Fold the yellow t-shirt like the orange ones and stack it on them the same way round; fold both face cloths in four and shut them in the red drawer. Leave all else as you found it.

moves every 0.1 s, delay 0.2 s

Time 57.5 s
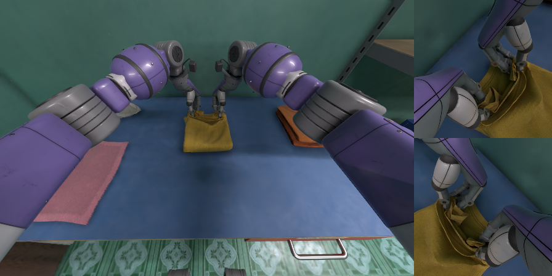C549 R514591360500587451458544579007t516538623i521559625m504560625r487560622e557541298 L487591360500587451458456421006t515462623i522441625m504440625r488441622e444543298 E500549

R500499511506500500500t500492500i500507500m500506500r500507500 L501499511506500500500t500507500i500494500m500494500r500493500
R500499513507500500500t500498500i500502500m500502500r500503500 L500499513507500500500t500499500i500500499m500499500r500499500
R500499514508500500500t500494500i500506500m500507500r500507500 L499499515508500500500t500505500i500495500m500495500r500495500
R500499515509500500500 L500499515509500500500t500505500i500495500m500495500r500495500
R500497514509500500500 L500497514509500500500
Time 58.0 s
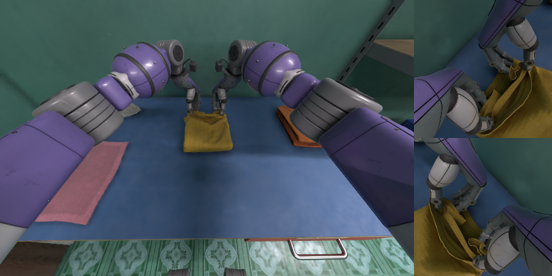C549 R514591367500592461458536583023t515528624i521566625m504566625r487567622e556541299 L488591367500592461458465417020t515470625i521436625m504436625r487435622e446542299 E500549

R500495513509500500500t500499500 L500495513509500500500
R500490511510500500500e512496499 L500490511510500500500
R500487507510500500500 L500487507510500500500e483497498
R500483502509500500500 L500483502510500500500
R500481499509500500500 L500481499509500500500
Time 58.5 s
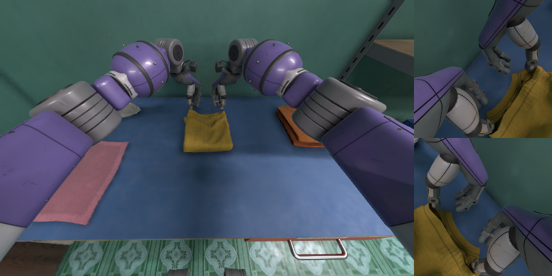C549 R514587374500597477458521588030t515524624i521569625m504570625r487570622e560540298 L488588374500597477458480412029t515475625i521431625m504431626r487430622e442542298 E500549

R500486498506500501500 L500486498506500500500
R500494498503500501500
R500500500
hold
Ri500501500 L500500499
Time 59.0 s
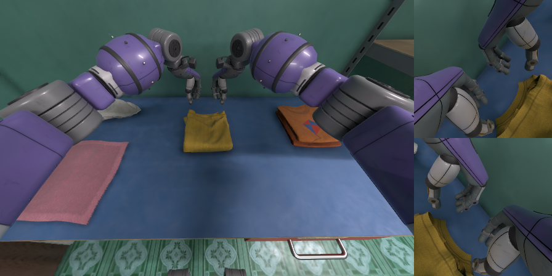C549 R514582374500599487458512590030t515524624i521569625m504570625r487570622e567539297 L488582374500599486458488410029t515475625i521431625m504431626r487430622e436541297 E500549

R500499497500498500500 L498499498
R500498494500495500500t500499500r500501500 L496499497t500501500i500499500m500499500r500499500
R499497491501492500500 L494498495501500500500
R499497488502489501500t500498500i500501500m500501500r500501500 L493497493
R499496485503485501500 L490496491501500500500t500501500r500499500
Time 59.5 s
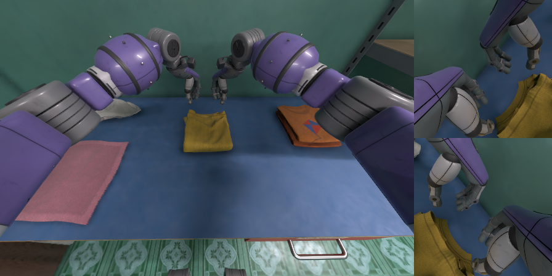C549 R514581371501599487452511587031t515524624i521570625m504570625r487571622e569540296 L486582372500599487458488410030t515476625i521430625m504430626r487430622e433542297 E500549

R499495483503483501500t500498500i500502500m500502500r500501500 L489495490501500500500t500501500i500499500m500499500
R498495482502482501500 L488495490501500500500
R498495482502482502500t501498500i500502500m500502500r500502500 L488495490501500500500t500501500
R498496483503483502500 L489496489t500501500i500499500m500499500r500499500
R498496483503482501500i500501500m500502500r500502500 L489496489501500500500t500501500
